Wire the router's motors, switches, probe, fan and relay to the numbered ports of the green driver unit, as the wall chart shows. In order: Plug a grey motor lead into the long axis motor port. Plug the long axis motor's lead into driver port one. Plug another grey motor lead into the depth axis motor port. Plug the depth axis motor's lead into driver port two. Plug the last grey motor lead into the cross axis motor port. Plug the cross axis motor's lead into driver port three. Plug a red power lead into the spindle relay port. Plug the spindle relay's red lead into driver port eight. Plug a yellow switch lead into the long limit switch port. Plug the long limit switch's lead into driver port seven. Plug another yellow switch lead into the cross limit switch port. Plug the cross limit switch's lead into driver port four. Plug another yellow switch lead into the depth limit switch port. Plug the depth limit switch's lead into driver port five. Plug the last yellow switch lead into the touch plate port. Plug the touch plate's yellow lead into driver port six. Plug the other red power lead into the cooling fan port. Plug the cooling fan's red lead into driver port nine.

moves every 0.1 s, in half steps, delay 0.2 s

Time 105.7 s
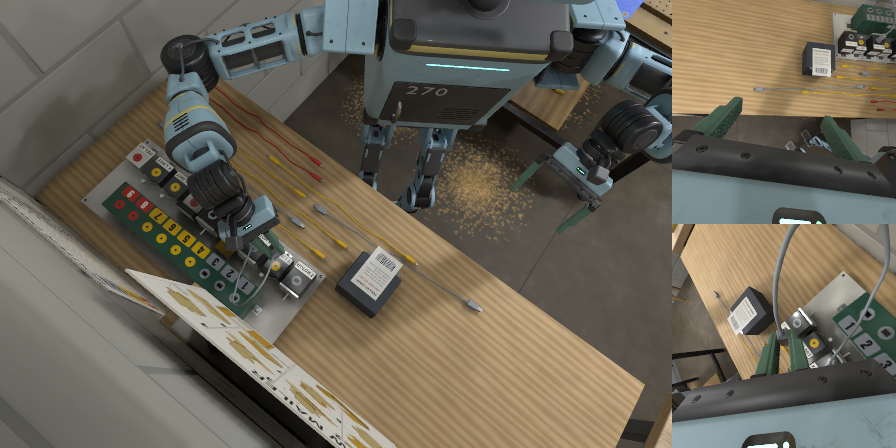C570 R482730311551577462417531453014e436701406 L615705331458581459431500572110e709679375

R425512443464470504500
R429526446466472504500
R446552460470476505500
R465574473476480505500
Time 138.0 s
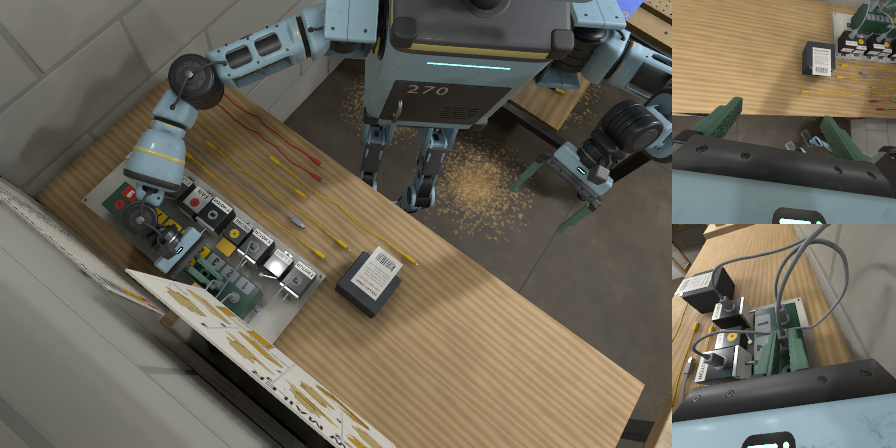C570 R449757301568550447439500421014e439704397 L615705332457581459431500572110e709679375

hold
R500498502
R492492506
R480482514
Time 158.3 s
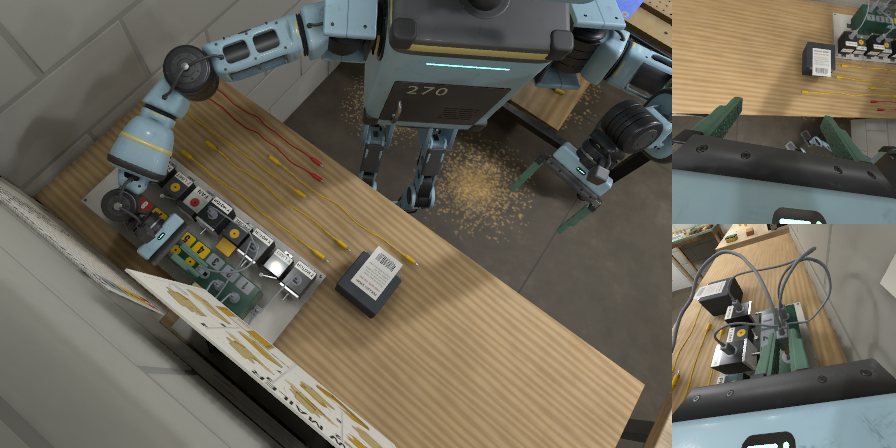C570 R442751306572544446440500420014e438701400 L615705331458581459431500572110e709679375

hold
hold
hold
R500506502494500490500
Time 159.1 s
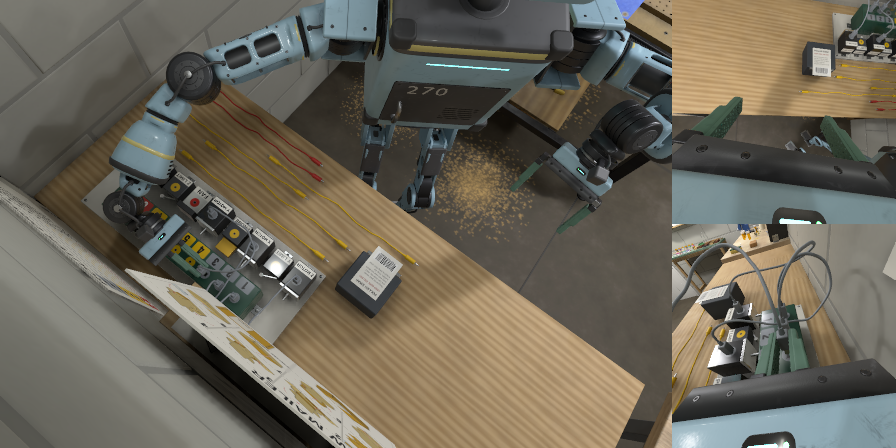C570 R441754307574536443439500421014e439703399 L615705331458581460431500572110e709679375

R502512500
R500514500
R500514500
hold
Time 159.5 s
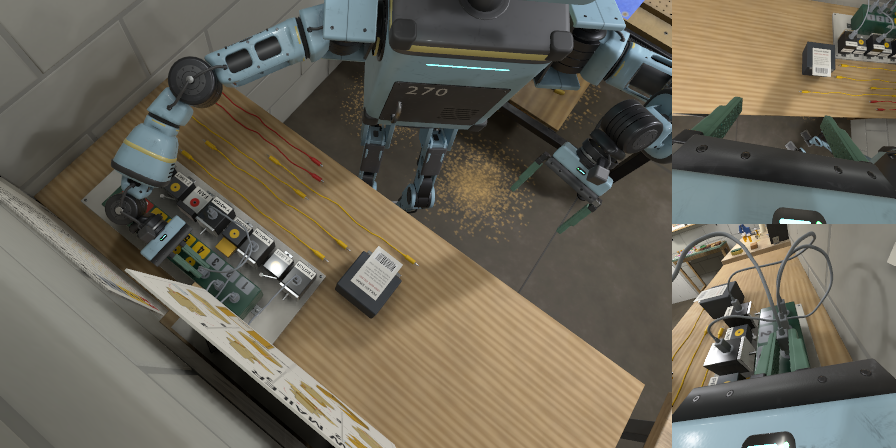C570 R442756307574535443439500421014e439705397 L615705331458581459431500572110e709679375

R500508500
hold
hold
hold
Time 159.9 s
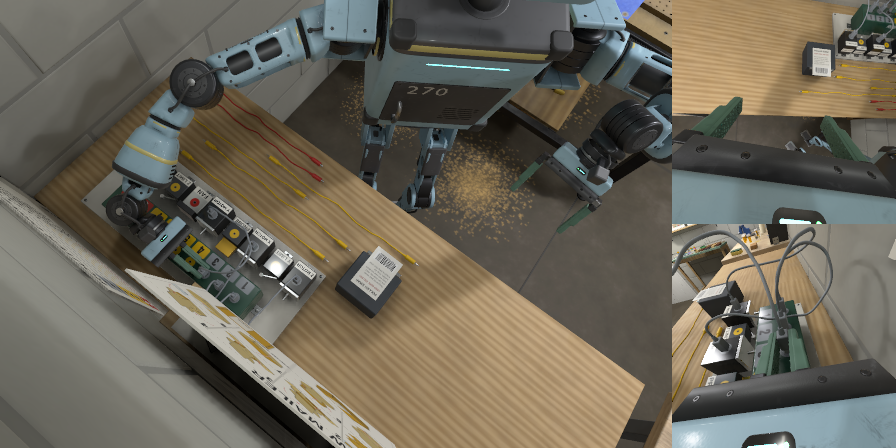C570 R442757307574535443439500421014e440706397 L615705331458581459431500572110e709679375

R500510500
R500518500
R500526500
R500534500
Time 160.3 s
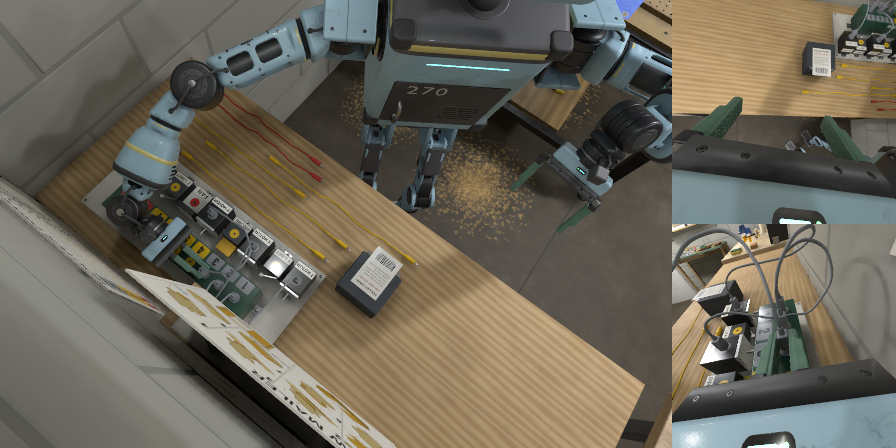C570 R442758307574534443439500421014e440706396 L615705331458581459431500572110e709679375

hold
hold
hold
hold
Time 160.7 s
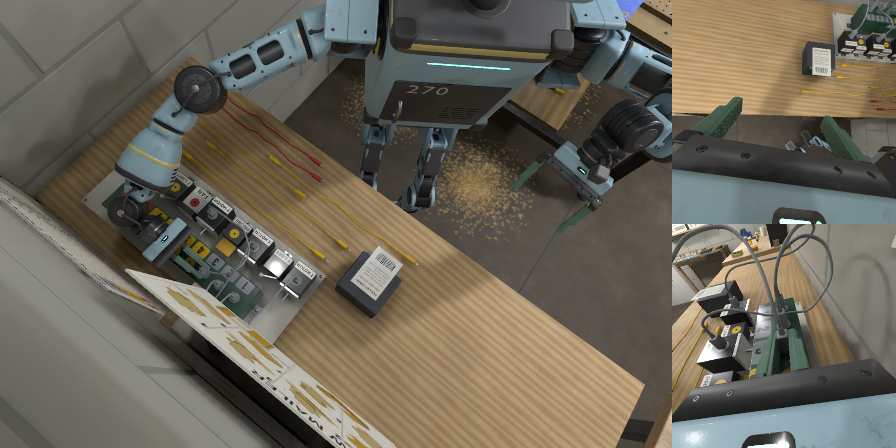C570 R442759307575532442439499421014e441708395 L615705332457581459431500572110e709679375

R500514498
R500502498505500503514
R502500499
hold
R500496500
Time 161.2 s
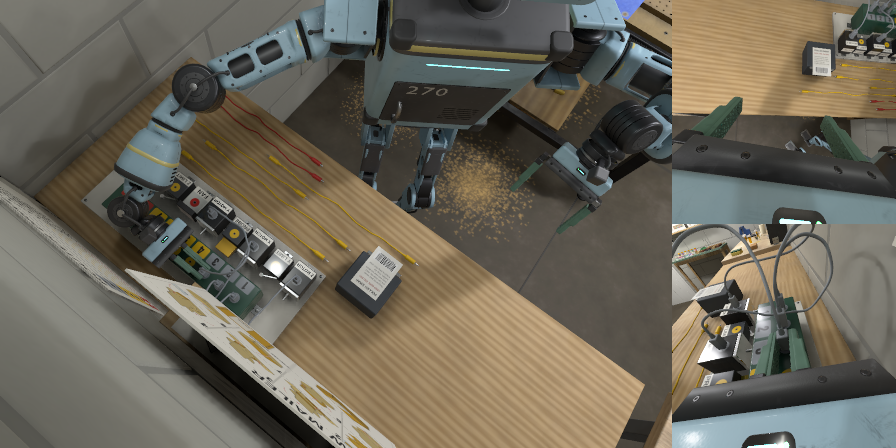C570 R442759307575534443439500421022e440707396 L615705331458581460431500572110e709680375

R498496501
R492492506
R482484514
R470468524
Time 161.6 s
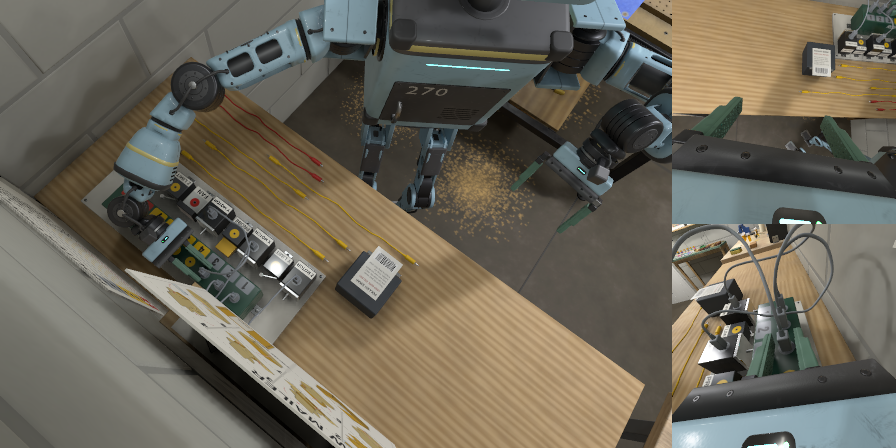C570 R442758307574535443439500421028e440707396 L615705331458581459431500572110e709679375

R460450531
R455424534
R462404530
R483394521
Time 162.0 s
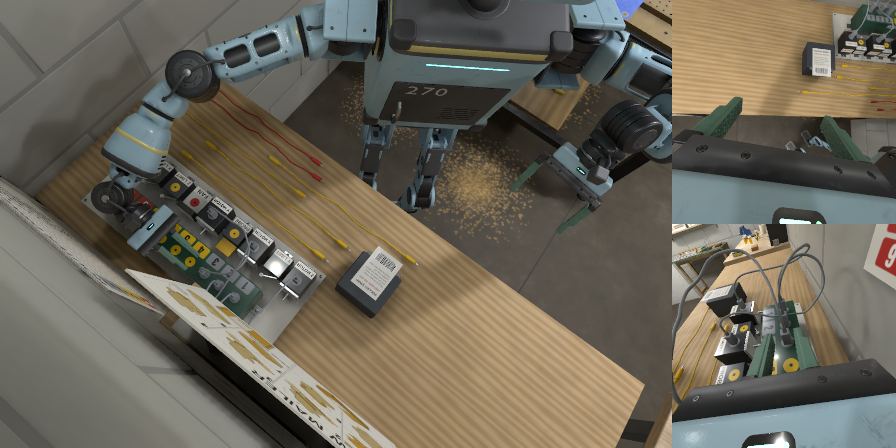C570 R434749312574535443439500421028e438703400 L615705331458581459431500572110e709679375

R507392512
R542402504
R572414501
R591426499
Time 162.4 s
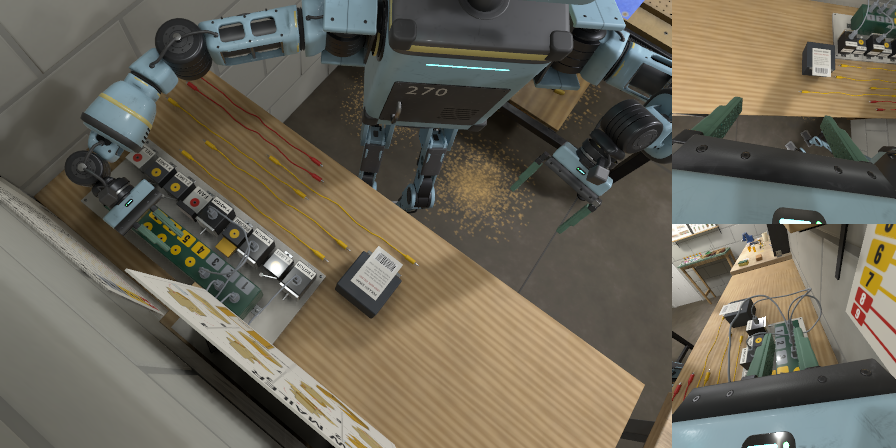C570 R432726317574535443439500421028e434694410 L615705331458581459431500572110e709679375

R595436498
R581452497
R556466497
R529482499
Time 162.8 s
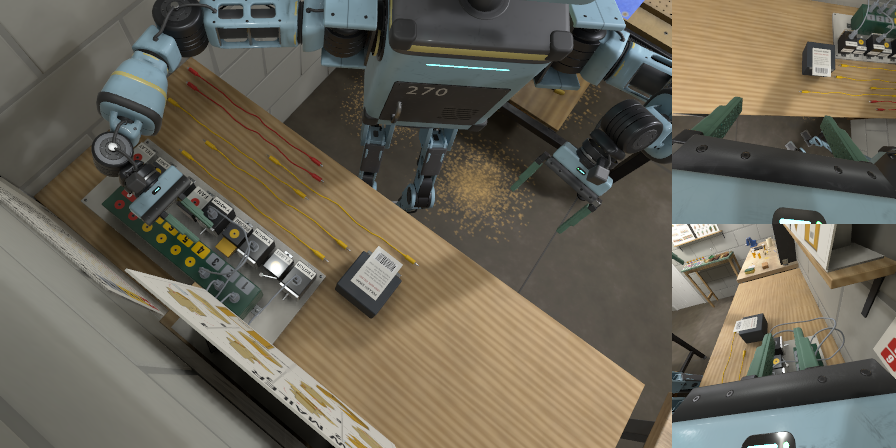C570 R452710316574535443439500421028e433689421 L615705331458581459431500572110e709679375

hold
hold
hold
hold
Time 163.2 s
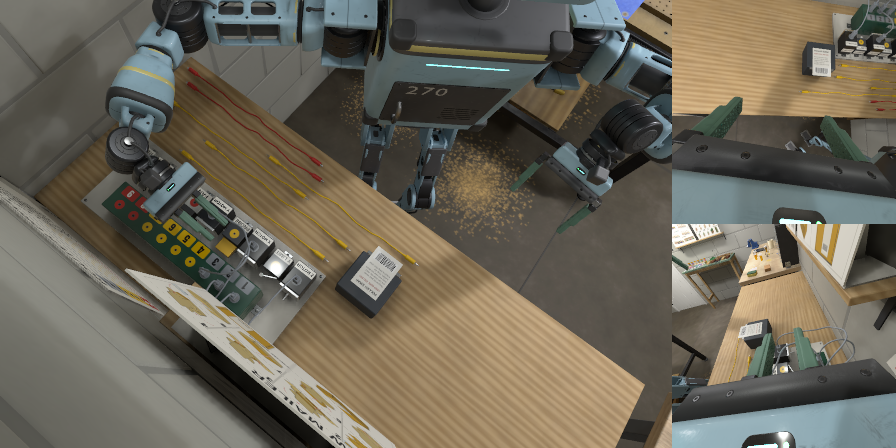C570 R457707316574535443439500421028e433689423 L615705331458581459431500572110e709679375

B500500499
B500502493
B501505482
B502507468
B503510456
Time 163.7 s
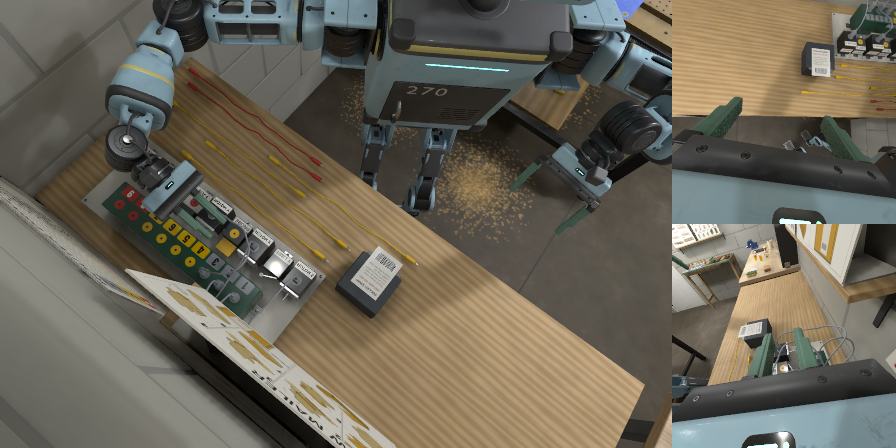C570 R456707318574535442438500421028e433689424 L613705331457581460432500573110e709679374

B504513446
B504515437
B504516430
B505516427
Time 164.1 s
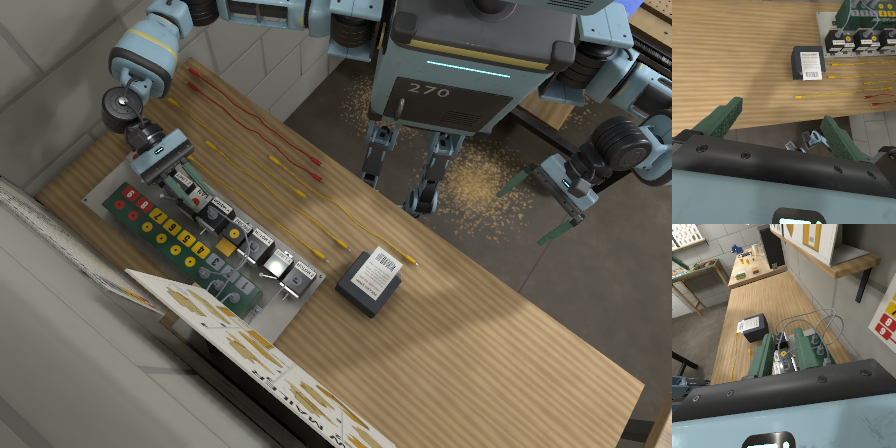C570 R446707335565535432427500431028e437689441 L604705325452581467443500582110e705679356

B505517426
B505517427
B505516431
B504515436
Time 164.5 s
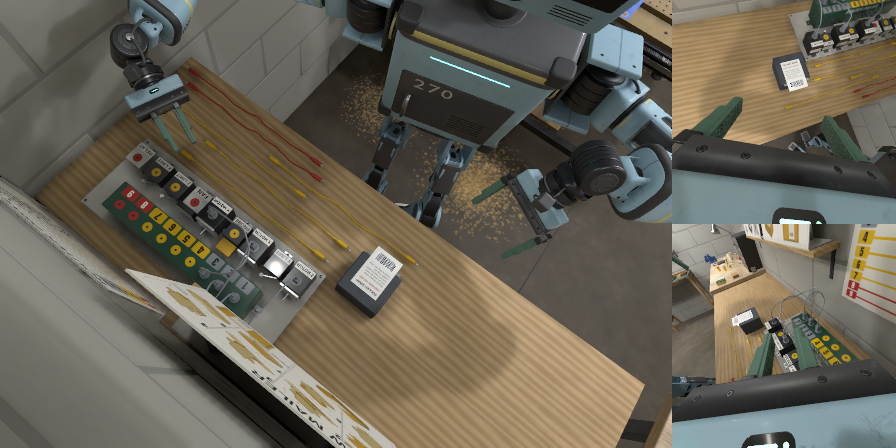C570 R435707365548535419414500449028e451689470 L587705320446581478463500593110e693679328

B504513444
B503510454
B502507466
B501505479
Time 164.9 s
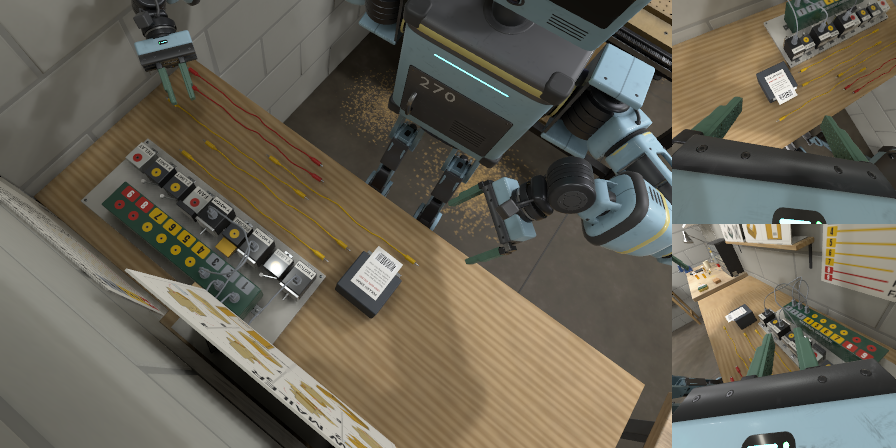C570 R432707388533535412406500465028e468689492 L574705318443581488480500598110e677679305

hold
hold
hold
hold
